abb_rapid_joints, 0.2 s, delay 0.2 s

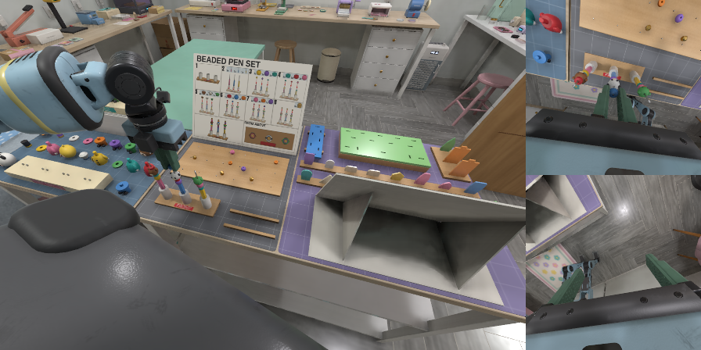R joints 25 116 19 103 120 -99 20, 389 -467 352, 0 0 -100, 0 -100 0, 110. L joints 110 85 -79 123 92 -94 54, 382 414 154, -1 0 -100, 27 -96 0, 15. Torso joints 402. Base. Head 30 48. Camera 184 39 515, 58 33 -74, 50 -87 0
T_ROB_R: MoveAbsJ [25.1,116.0,19.2,102.9,119.5,-99.1,20.2], vmax, fine, tool0;
T_ROB_R: g_MoveTo 110.0;
T_ROB_L: MoveAbsJ [110.0,84.6,-79.1,122.9,91.9,-94.1,53.9], vmax, fine, tool0;
T_ROB_L: g_MoveTo 15.0;
Set_torso [402.0];
Set_base [0.0,0.0,0.0];
Set_head [29.9,48.1];

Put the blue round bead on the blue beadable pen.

T_ROB_L: MoveAbsJ [108.1,84.8,-80.2,123.1,90.2,-91.7,53.8], vmax, fine, tool0;
T_ROB_L: g_MoveTo 12.4;
Set_base [0.0,0.1,0.0];
Set_head [29.7,48.1];
